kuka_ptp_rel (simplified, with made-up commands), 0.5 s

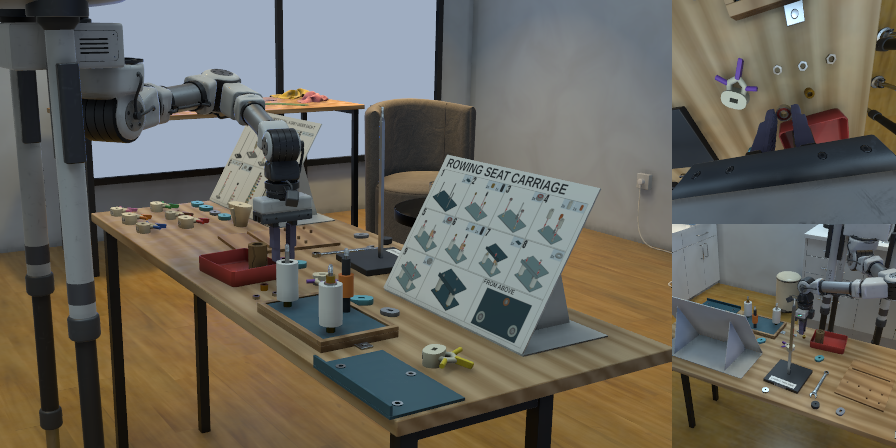R joints -36 94 103 136 97 78 -9, 525 -168 68, 0 0 -100, -100 3 0, 21. Torso joints 592. Base. Camera -299 -1731 539, 51 83 -23, 85 -52 0

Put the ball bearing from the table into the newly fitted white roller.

PTP_REL {A1 4.56, A2 6.09, A3 -15.10, A4 -0.77, A5 -15.22, A6 6.25, A7 -3.58}
GRIP(16.6)
